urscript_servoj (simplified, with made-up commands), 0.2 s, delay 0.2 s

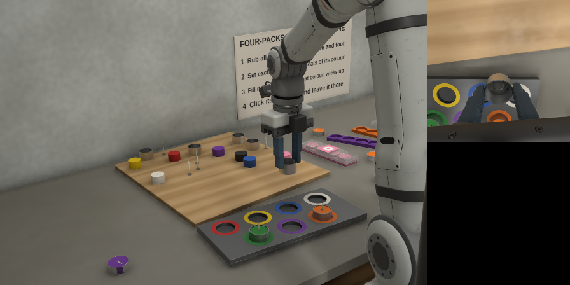R joints 14 8 117 0 54 -14, 467 -103 104, 0 0 -100, 0 -100 0, 39. Torso joints 351. Base. Camera -315 558 529, 81 -48 -35, -53 -84 -6
servoj([0.2462, 0.1464, 2.0441, -0.0024, 0.9475, -0.2425])
rq_move(165)
set_torso([0.351])
set_base([0.000, 0.000, 0.0000])

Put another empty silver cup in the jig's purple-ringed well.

servoj([0.1214, -0.0462, 2.3089, 0.0010, 0.8804, -0.1201])
rq_move(166)
set_base([0.000, 0.000, -0.0002])
